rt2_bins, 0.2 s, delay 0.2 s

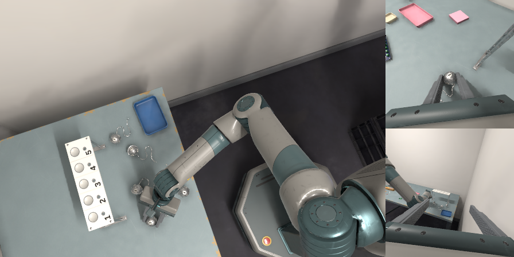R 686 -31 524, -14 95 -26, 99 14 -1, 128. L 249 627 25, -31 45 -83, 73 68 10, 39. Camera 232 466 1349, 20 -9 -98, -42 -91 0

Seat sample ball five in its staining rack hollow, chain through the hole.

0 128 128 128 128 128 128 0 129 126 134 128 128 126 189
